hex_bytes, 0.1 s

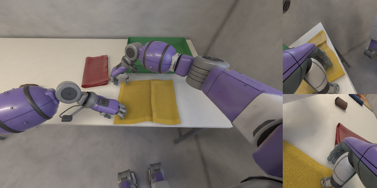R -120 462 392, 7 100 0, -100 7 3, 46, tips 15 16 124, 21 78 125, 4 77 125, -13 78 122. L -126 461 179, 7 100 0, -100 7 0, 47, tips 15 -16 124, 21 -78 125, 4 -78 125, -13 -78 121. Base. Head -12 56. Camera 486, 0 83 56, 100 0 0

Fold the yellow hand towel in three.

80380082780080080083C80080080080080080080080080080080080080180982B80080080083A800800800800800800800800800800800800800800800800800
